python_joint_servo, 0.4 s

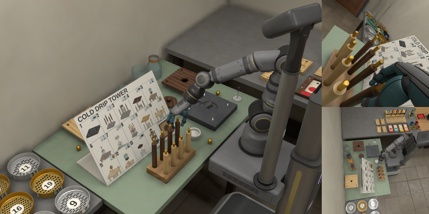R joints -31 -19 -7 139 40 32 -64, 324 200 145, 2 5 -100, 52 85 5, 26, tips 13 20 105, 19 58 106, 5 59 105. Torso joints 436. Base. Camera -386 1197 1237, 48 -61 -63, -79 -62 -1
arm.servo_j([-0.548, -0.323, -0.124, 2.423, 0.690, 0.551, -1.110])
arm.gripper.move(0.026)
arm.move_thumb(0.013, 0.020, 0.105)
arm.move_index(0.019, 0.058, 0.106)
arm.move_middle(0.005, 0.059, 0.105)
torso.move(0.436)
base.move(0.000, 0.000, 0.000)

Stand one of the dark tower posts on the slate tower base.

arm.gripper.move(0.012)
arm.move_thumb(0.014, 0.028, 0.104)
arm.move_index(0.018, 0.051, 0.105)
arm.move_middle(0.004, 0.053, 0.105)
